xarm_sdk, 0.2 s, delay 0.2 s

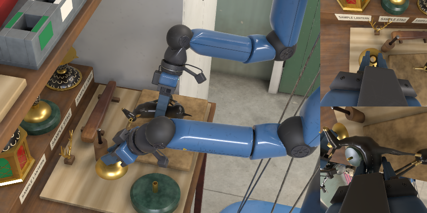R 453 -161 142, 33 32 -89, -37 -82 -43, 48. L 630 -47 126, 51 -46 -73, -67 -74 0, 24. Base. Camera 741 825 1118, -20 -70 -68, -96 27 1
right.set_servo_cartesian([453.4, -160.8, 142.4, -154.1, -8.6, -28.7])
right.set_gripper_position(434)
left.set_servo_cartesian([629.6, -46.7, 126.1, 179.9, -43.2, -42.1])
left.set_gripper_position(213)
base.move(0.0, 0.0, 0.0)

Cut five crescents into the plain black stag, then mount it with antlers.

right.set_servo_cartesian([468.3, -134.3, 179.7, -138.5, -5.7, -26.4])
right.set_gripper_position(344)
left.set_servo_cartesian([589.8, -30.5, 138.7, 180.3, -43.5, -57.4])
left.set_gripper_position(4)
base.move(-0.1, 0.0, 0.0)
